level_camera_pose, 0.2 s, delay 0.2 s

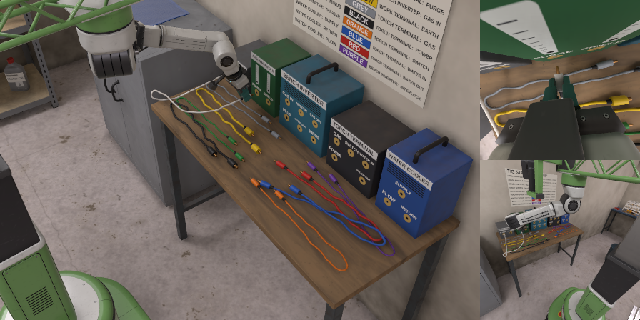R -3 1204 1635, 31 93 20, 55 -1 -83, 15. Base. Camera 2085, -1 68 73, 100 2 0
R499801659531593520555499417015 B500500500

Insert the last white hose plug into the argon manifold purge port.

R504801662531593520555499417000
